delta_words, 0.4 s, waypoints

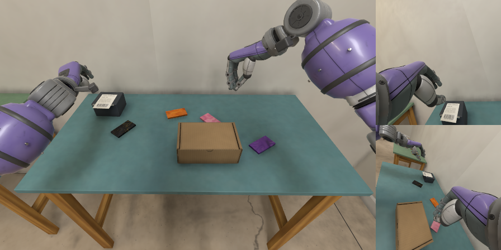R 138 270 474, -9 100 0, -74 -6 67, 0, tips 15 42 123, 21 52 125, 4 49 125, -12 51 122. L -333 303 558, 3 72 70, 41 62 -66, 26, tips 15 -27 125, 21 -67 125, 4 -68 125, -13 -68 121. Base. Head 0 42. Camera 564, 0 67 74, 100 0 0

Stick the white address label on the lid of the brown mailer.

R down 103 near 2 tipaway 1t500503499i500498499m500499500r500500500 L down 102 near 1 tipaway 1t500500500i500500500r500501500
